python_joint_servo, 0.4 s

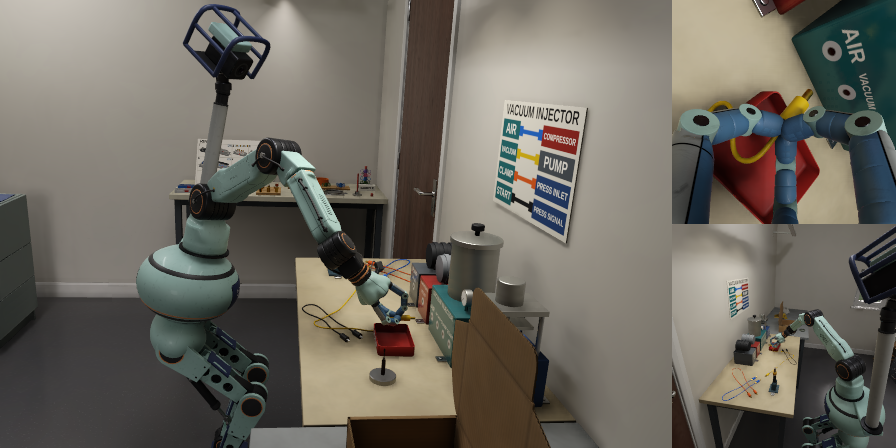R joints 54 48 76 71 44 -45, 502 -486 854, 68 2 -73, 39 -85 35, 1, tips 0 -9 133, 5 3 130, -8 7 133. Torso joints 196. Base. Camera 206 -1767 1439, 9 96 -25, 100 -8 4
arm.servo_j([0.934, 0.830, 1.332, 1.232, 0.772, -0.779])
arm.gripper.move(0.001)
arm.move_thumb(0.000, -0.009, 0.133)
arm.move_index(0.005, 0.003, 0.130)
arm.move_middle(-0.008, 0.007, 0.133)
torso.move(0.196)
base.move(0.000, 0.000, 0.000)

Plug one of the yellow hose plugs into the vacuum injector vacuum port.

arm.servo_j([0.938, 0.906, 1.205, 1.203, 0.735, -0.670])
arm.gripper.move(0.004)
arm.move_thumb(0.000, 0.006, 0.121)
arm.move_index(-0.010, -0.006, 0.117)
arm.move_middle(0.011, -0.007, 0.115)
